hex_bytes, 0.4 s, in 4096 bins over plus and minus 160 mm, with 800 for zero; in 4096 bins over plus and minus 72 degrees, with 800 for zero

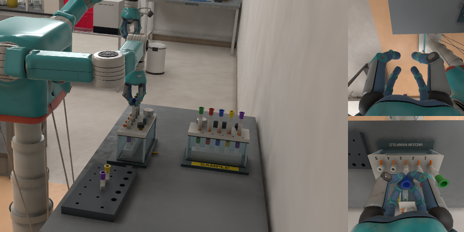R -103 536 1520, 0 100 0, 80 0 60, 8, tips 0 -11 122, 12 0 123, 0 11 123, -10 0 123. L -168 385 1988, -1 100 0, 59 0 -81, 36, tips 0 25 123, 25 0 123, 0 -25 123, -25 0 123. Base. Camera 1555, 3 36 93, 100 -8 0

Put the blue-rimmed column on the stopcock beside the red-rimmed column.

7F87FA8877FA802800FFF80080080080080080080D809803800800800800800800800800800B6F800800800800800800800800800800800800800800800
